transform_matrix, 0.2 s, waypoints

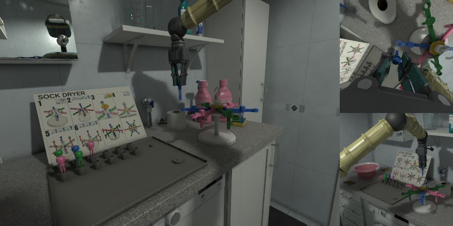R 865 -351 280, 1 0 -100, -96 -28 -1, 20. Base. Camera 326 224 307, 71 -67 -22, -69 -72 -5
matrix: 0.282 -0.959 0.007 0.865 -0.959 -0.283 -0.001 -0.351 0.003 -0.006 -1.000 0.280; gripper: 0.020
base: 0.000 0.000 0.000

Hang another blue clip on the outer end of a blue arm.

matrix: 0.278 -0.961 0.006 0.865 -0.961 -0.278 -0.004 -0.359 0.005 -0.005 -1.000 0.272; gripper: 0.000
